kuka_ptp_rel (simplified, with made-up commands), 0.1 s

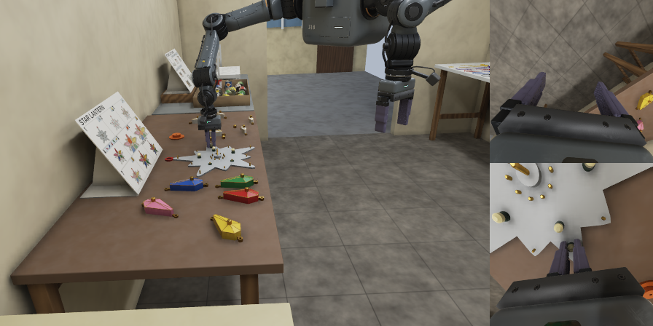R joints 76 39 -119 84 -51 -7 -100, 463 -283 22, 0 0 -100, 82 -57 0, 13. L joints -4 108 -17 128 -62 1 37, 300 450 244, 0 0 -100, 100 0 0, 94. Torso joints 667. Base. Camera 1183 987 545, -53 -75 -39, -81 59 -4

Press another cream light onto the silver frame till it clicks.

R: GRIP(0.1)
